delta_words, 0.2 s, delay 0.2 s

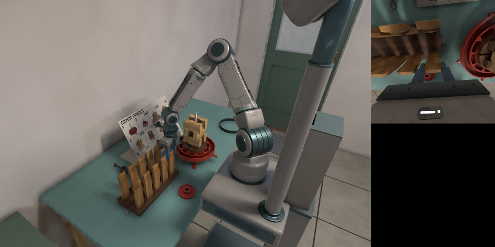R -66 733 886, 0 100 0, 54 0 84, 40. Base. Camera 894, 1 53 85, 100 -1 0

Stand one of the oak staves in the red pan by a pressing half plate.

R right 1 up 19 tipaway 0 close 10 B500500500
